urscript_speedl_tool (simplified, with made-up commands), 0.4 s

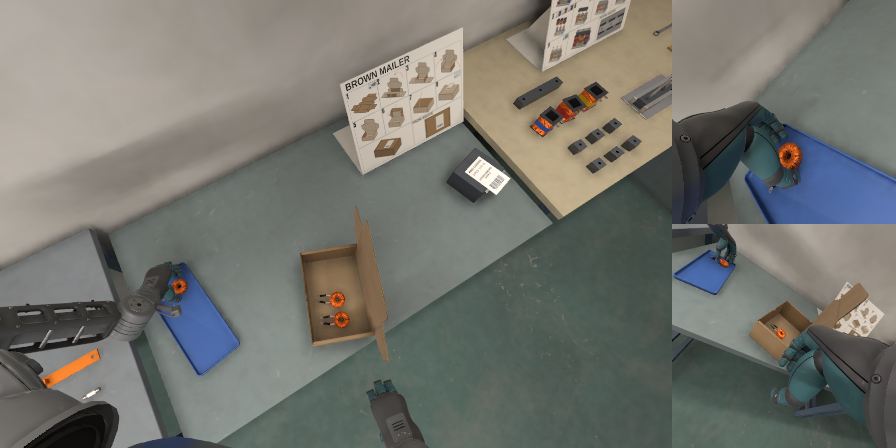R 93 781 -112, 1 100 0, -33 0 94, 37, tips 15 21 124, 21 72 125, 4 73 125, -12 73 122. L -444 926 176, 0 100 0, 19 0 -98, 54, tips 15 -11 125, 21 -81 126, 4 -81 126, -13 -80 121. Base. Head 26 69. Camera 1737, 0 93 36, 100 0 0

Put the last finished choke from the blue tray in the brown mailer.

right: speedl(in_tool([0.000, 0.000, 0.000, 0.00, 0.00, 0.00]), a=5)
right: rq_move(157)
right: set_thumb([0.000, 0.000, 0.000])
right: set_index([0.000, 0.000, 0.000])
right: set_middle([0.000, 0.000, 0.000])
right: set_ring([0.000, 0.000, 0.000])
left: speedl(in_tool([0.000, 0.000, 0.017, 0.00, 0.00, 0.00]), a=5)
left: rq_move(150)
left: set_thumb([0.000, -0.012, 0.000])
left: set_index([0.000, 0.018, 0.000])
left: set_middle([0.000, 0.020, 0.000])
left: set_ring([0.000, 0.016, 0.000])
set_base([0.000, 0.000, 0.000])
set_head([0.00, 0.00])
